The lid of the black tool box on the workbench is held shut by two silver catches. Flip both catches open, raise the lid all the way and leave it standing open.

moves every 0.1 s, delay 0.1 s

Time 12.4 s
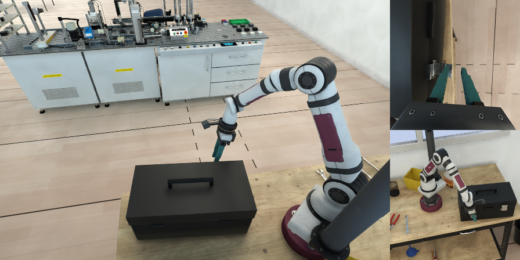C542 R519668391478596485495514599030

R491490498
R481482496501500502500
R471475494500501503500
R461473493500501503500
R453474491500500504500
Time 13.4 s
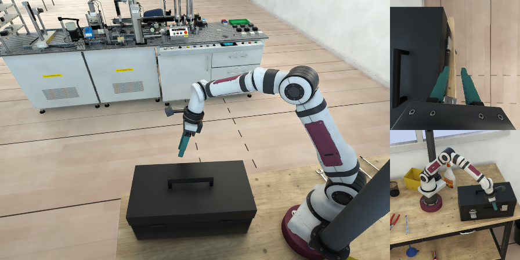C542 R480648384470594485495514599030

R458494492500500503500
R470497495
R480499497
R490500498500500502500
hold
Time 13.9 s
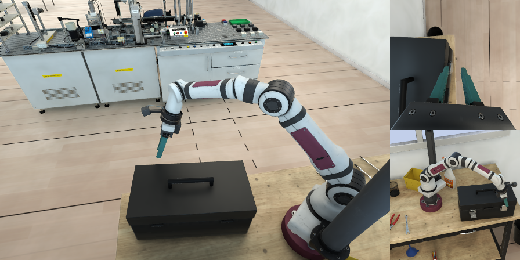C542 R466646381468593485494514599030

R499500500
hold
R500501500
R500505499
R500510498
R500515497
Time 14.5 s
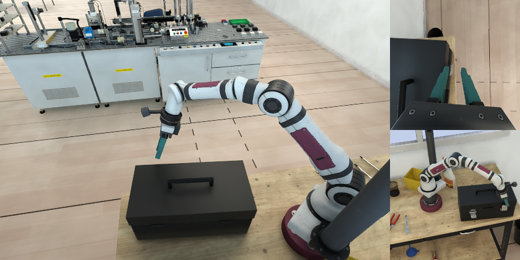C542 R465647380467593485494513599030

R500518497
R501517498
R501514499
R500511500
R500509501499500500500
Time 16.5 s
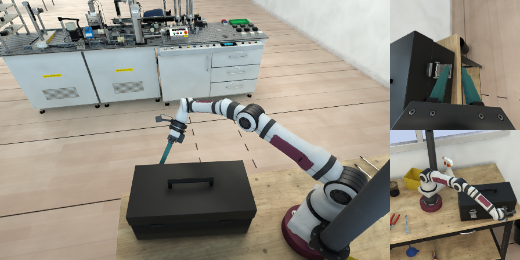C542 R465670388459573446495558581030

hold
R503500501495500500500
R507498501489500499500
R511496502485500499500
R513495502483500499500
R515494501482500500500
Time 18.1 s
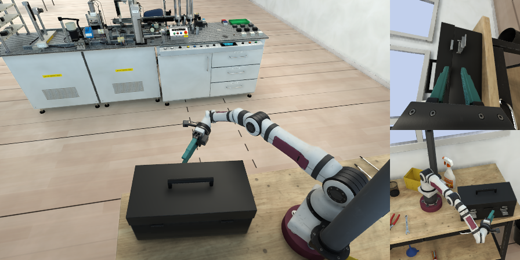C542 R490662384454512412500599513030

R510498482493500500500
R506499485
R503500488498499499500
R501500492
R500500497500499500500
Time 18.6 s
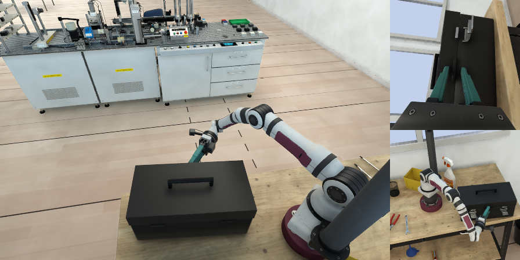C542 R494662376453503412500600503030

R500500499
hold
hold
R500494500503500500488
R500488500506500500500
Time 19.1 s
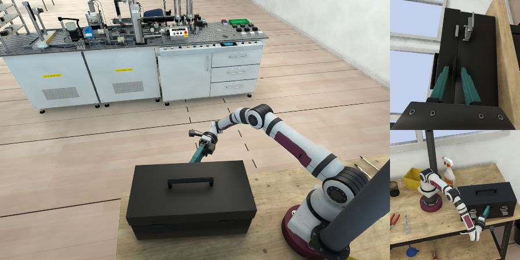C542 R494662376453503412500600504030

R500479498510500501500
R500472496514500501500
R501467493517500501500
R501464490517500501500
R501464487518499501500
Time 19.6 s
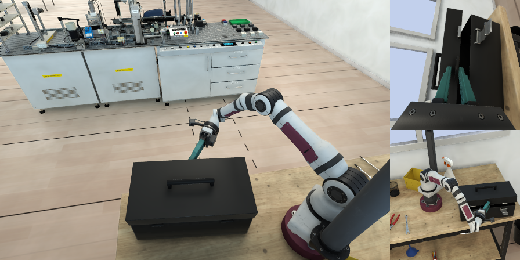C542 R494648373453524415499596527018

R501464485518499501500
R501465481518500501500
R501466478518500501500
R501468475517499501500
R502469472517499501500
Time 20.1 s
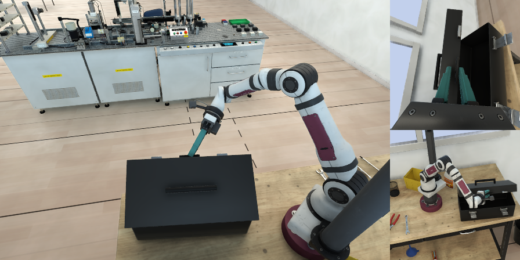C542 R495630364452550428497581558018

R502471468517499501500
R502474465518499501500
R502478463518500501500
R502481460517500502500
R503485458516499501500
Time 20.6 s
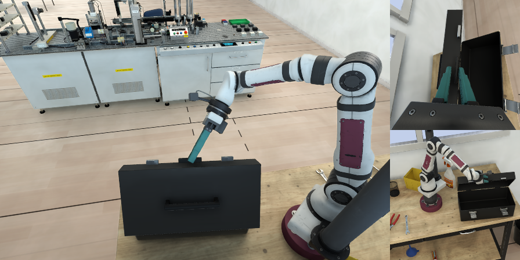C542 R496617346451570448496558582018

R503489457516499501500
R503494456516499501500
R503498456515500501500
R502502460513500500500
R502505467511499500500
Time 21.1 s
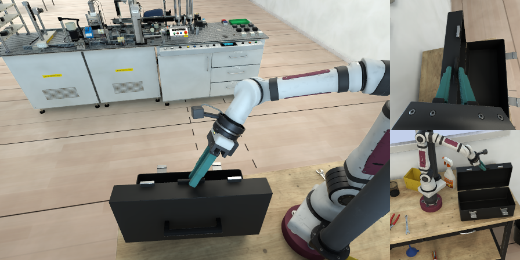C542 R497612323450581471495531595018

R501505475508499500500
R501504481505500500500
R501503487504500500500
R500503491503500500500
R500503495
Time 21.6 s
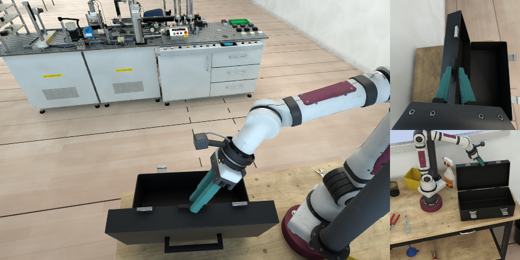C542 R498614312449584482495518598018

hold
R500500500
hold
R500499500500499500540
R504495502500500500540
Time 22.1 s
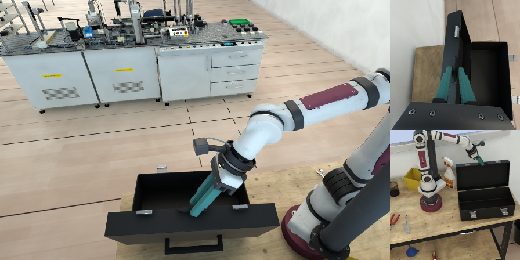C542 R498615311449584482494518598018

R508488503500500500540
R513478506500500500540
R517470511501500500540
R518469516500500499528
R516472519500500499500
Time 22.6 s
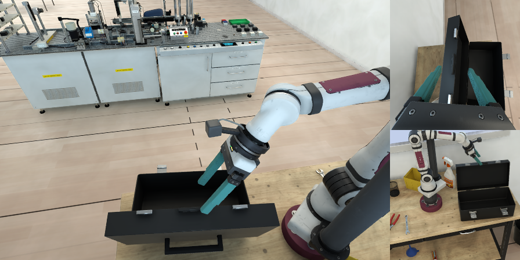C542 R505603316449584482494517598080

R511480517
R507488513
R503495507
hold
hold
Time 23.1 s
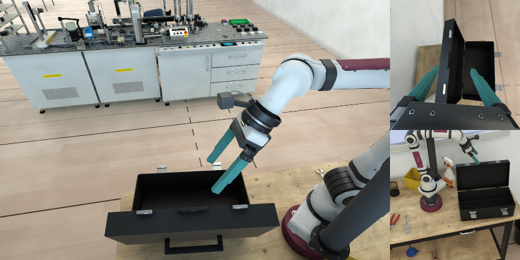C542 R508597321449584482494518598080

hold
hold
hold
hold
hold
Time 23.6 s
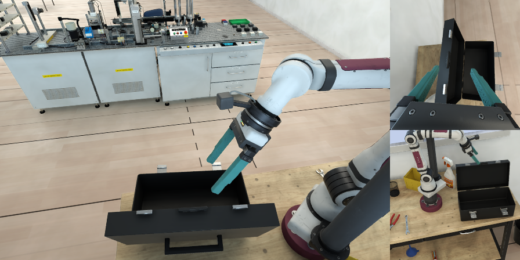C542 R508597321450584482495517598080

hold
hold
hold
hold
hold
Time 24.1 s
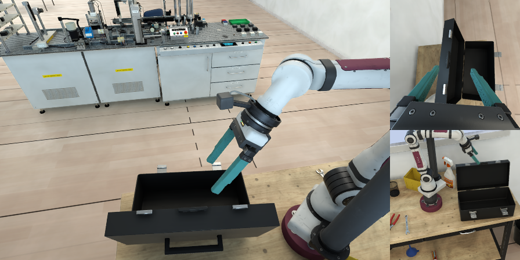C542 R508597321450584482495517598080

done
